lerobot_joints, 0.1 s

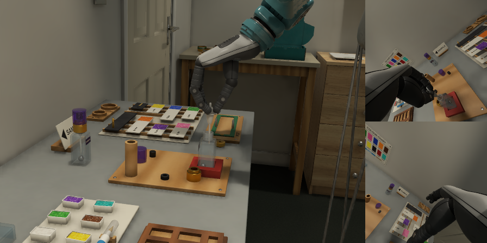R joints 75 18 -79 105 -140 94 -100, 469 -21 360, 0 0 -100, 100 0 0, 96, tips 15 -12 123, 21 106 124, 4 106 125. L joints 51 26 -98 105 9 -94 111, 391 123 140, 6 7 -100, -92 -38 -8, 3, tips 15 -36 124, 24 -56 125, 6 -54 125. Torso joints 541. Camera 223 833 332, 29 -91 -29, -95 -31 4
{"right_j1.pos": 74.8, "right_j2.pos": 18.1, "right_j3.pos": -78.8, "right_j4.pos": 105.3, "right_j5.pos": -140.2, "right_j6.pos": 94.5, "right_j7.pos": -100.2, "right_grip.pos": 100, "right_thumb_x.pos": 15.0, "right_thumb_y.pos": -12.0, "right_thumb_z.pos": 123.1, "right_index_x.pos": 21.2, "right_index_y.pos": 105.6, "right_index_z.pos": 124.3, "right_middle_x.pos": 4.0, "right_middle_y.pos": 106.3, "right_middle_z.pos": 125.3, "left_j1.pos": 51.0, "left_j2.pos": 26.2, "left_j3.pos": -97.9, "left_j4.pos": 105.2, "left_j5.pos": 9.3, "left_j6.pos": -94.4, "left_j7.pos": 110.9, "left_grip.pos": 4, "left_thumb_x.pos": 14.7, "left_thumb_y.pos": -36.4, "left_thumb_z.pos": 123.8, "left_index_x.pos": 24.1, "left_index_y.pos": -55.6, "left_index_z.pos": 125.1, "left_middle_x.pos": 5.8, "left_middle_y.pos": -53.9, "left_middle_z.pos": 125.4, "t1.pos": 540.7}

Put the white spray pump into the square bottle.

{"right_j1.pos": 74.8, "right_j2.pos": 18.1, "right_j3.pos": -78.8, "right_j4.pos": 105.3, "right_j5.pos": -140.2, "right_j6.pos": 94.5, "right_j7.pos": -100.2, "right_grip.pos": 100, "right_thumb_x.pos": 15.0, "right_thumb_y.pos": -12.0, "right_thumb_z.pos": 123.1, "right_index_x.pos": 21.2, "right_index_y.pos": 105.6, "right_index_z.pos": 124.3, "right_middle_x.pos": 4.0, "right_middle_y.pos": 106.3, "right_middle_z.pos": 125.3, "left_j1.pos": 49.9, "left_j2.pos": 25.0, "left_j3.pos": -99.8, "left_j4.pos": 101.0, "left_j5.pos": 7.9, "left_j6.pos": -91.4, "left_j7.pos": 112.6, "left_grip.pos": 0, "left_thumb_x.pos": 15.8, "left_thumb_y.pos": -42.5, "left_thumb_z.pos": 121.9, "left_index_x.pos": 22.9, "left_index_y.pos": -51.1, "left_index_z.pos": 123.4, "left_middle_x.pos": 5.8, "left_middle_y.pos": -52.5, "left_middle_z.pos": 124.9, "t1.pos": 540.6}
